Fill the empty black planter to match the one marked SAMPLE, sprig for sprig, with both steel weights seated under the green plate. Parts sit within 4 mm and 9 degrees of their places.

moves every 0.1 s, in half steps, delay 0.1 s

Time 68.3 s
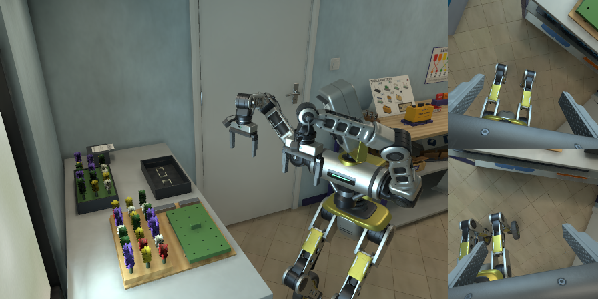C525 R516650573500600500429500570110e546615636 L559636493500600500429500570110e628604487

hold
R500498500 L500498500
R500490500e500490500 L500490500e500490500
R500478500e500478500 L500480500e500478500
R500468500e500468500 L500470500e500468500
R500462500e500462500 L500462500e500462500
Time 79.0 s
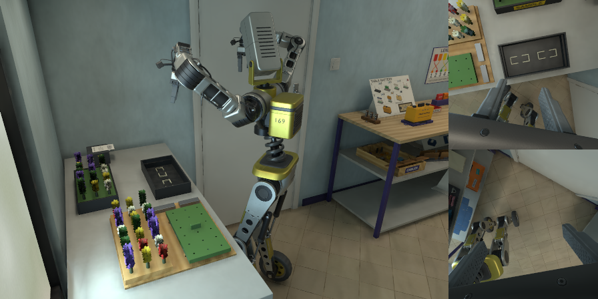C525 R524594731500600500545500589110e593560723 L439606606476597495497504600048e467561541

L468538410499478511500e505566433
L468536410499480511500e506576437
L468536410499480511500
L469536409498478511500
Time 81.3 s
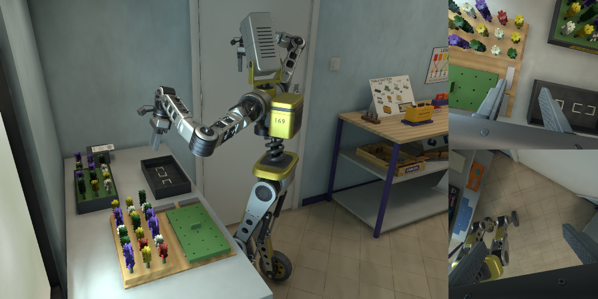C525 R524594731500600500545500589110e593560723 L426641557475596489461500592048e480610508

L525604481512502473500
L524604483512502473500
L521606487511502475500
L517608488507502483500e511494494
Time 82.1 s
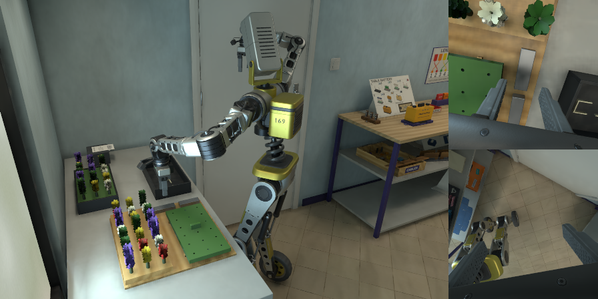C525 R525594731500600500545500589110e593560723 L434688551500600500463500593048e486612505

L501562502
L501534502
hold
L500500500502500499500
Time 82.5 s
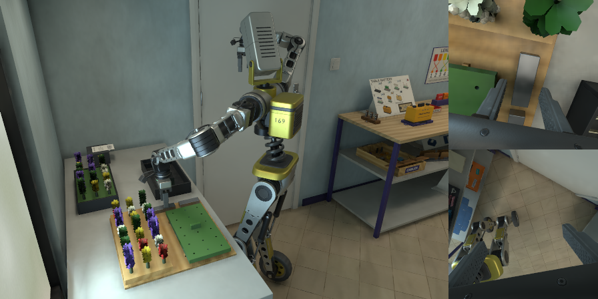C525 R524594731500600500545500589110e593560723 L434700551500600500463500593048e480611508

hold
hold
L497512499500496500500
L496526499500492500500
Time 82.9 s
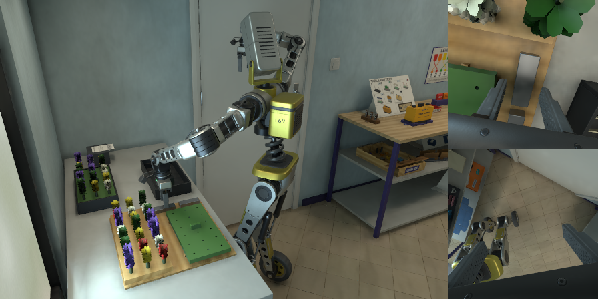C525 R525594731500600500545500589110e593560723 L434700551500600501462499593048e480611508

L496530501
L500526500500498500500
hold
L500504500
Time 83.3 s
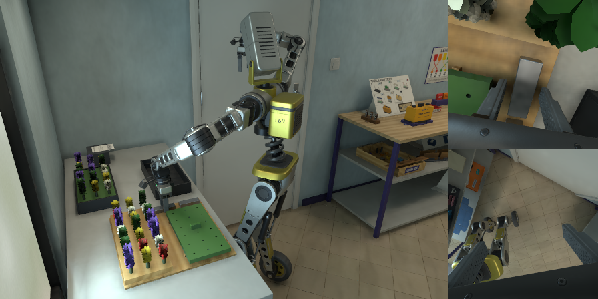C525 R524594731500600500545500589110e593560723 L433706551500600500459500591048e477611510

hold
L500500500500500500460
L500500500500500500460
L500500500500500500460
L500500500500500500490
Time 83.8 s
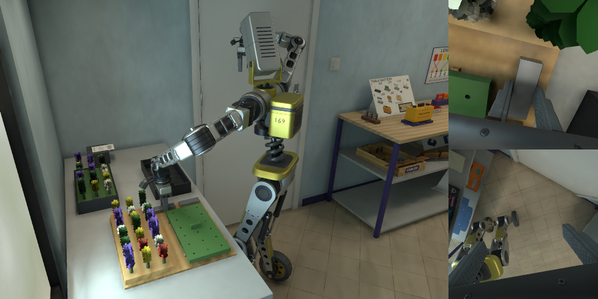C525 R525594731500600500545500589110e593560723 L433706551500600500459500591029e476611510

L500484500500502500490
L500458500500504500490
L499434503500512500500
L500424506502526499500
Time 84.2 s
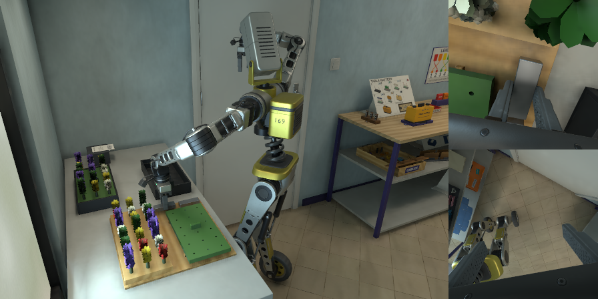C525 R524594731500600500545500589110e593560723 L433702551500600500460500592030e479611508

L497430516503534497500
L491444530503536497500
L486462553501536497500
L482480573501536497500
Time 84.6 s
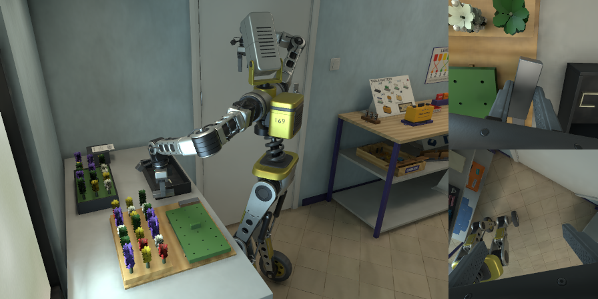C525 R524594731500600500545500589110e593560723 L432688554502600502482498598030e482610507

L481492587501536497500
L478496592504536499500
L478498592504536499500
L478498592503534497500
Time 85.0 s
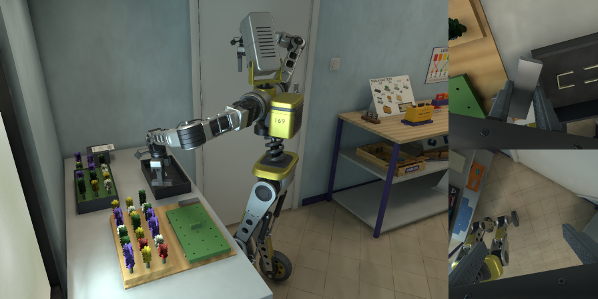C525 R524594731500600500545500589110e593560723 L428685573504600502510497599030e467608516

L479498594503534497500
L479496594504536499500
L478496592502536499500
L478496592502536499500
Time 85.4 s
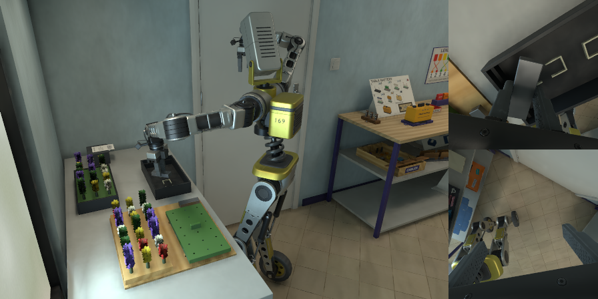C525 R524594731500600500545500589110e593560723 L424686593507600503537495593030e453607532

L478498592503536497500
L478498592503536497500
L478496592504536499500
L477496590502534499500
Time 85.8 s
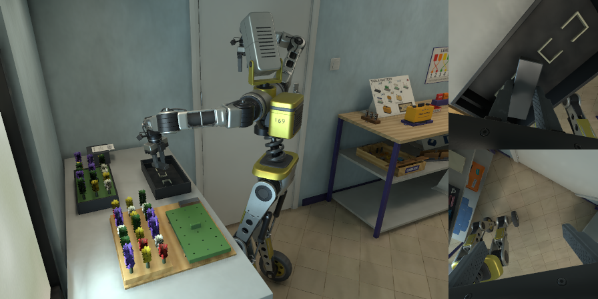C525 R524594731500600500545500589110e593560723 L419686614510599502561492579030e444608551

L478502585502534499500
L482512578504536499500
L487526561504534499500
L490542539502530499500
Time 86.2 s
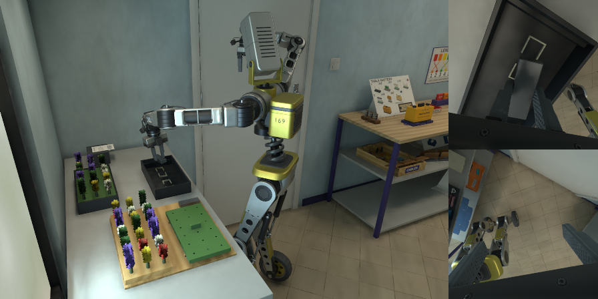C525 R524594731500600500545500589110e593560723 L415687633512599501580490559030e440612571

L494550519502524499500
L497550505502518499500e504524524
L499536498502512499500
hold
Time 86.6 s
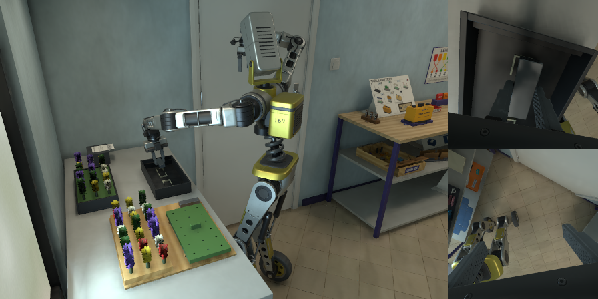C525 R524594731500600500545500589110e593560723 L413697638514599500590488543030e441619581

hold
hold
L500498500
L501500497
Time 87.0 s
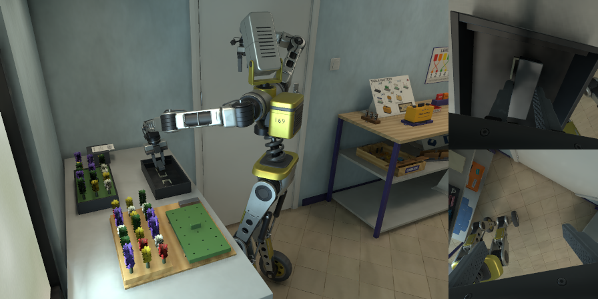C525 R524594731500600500545500589110e593560723 L413699638514599500591488541030e442619581

L505508490497500499500
L508518480
L508520485497502499500
L502516493
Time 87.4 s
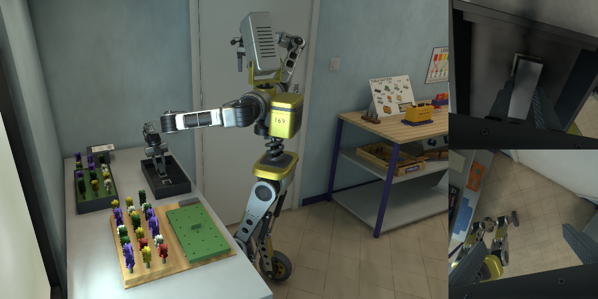C525 R524594731500600500545500589110e593560723 L415703635514599498590488541030e442620580

L499508503
L498502507
L499500504503500501500
L499502504508500504500
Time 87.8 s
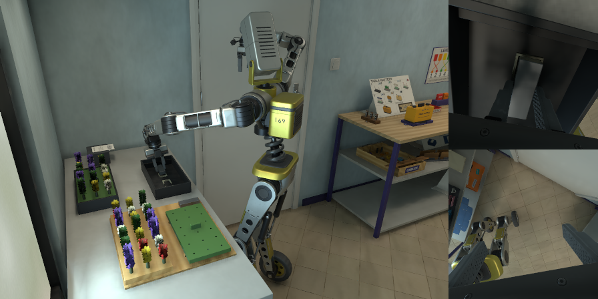C525 R525594731500600500545500589110e593560723 L414704636515599498591488540030e442622581

L499502503508500504500
L499502503508500504500
L496500501
L494500500501500502500
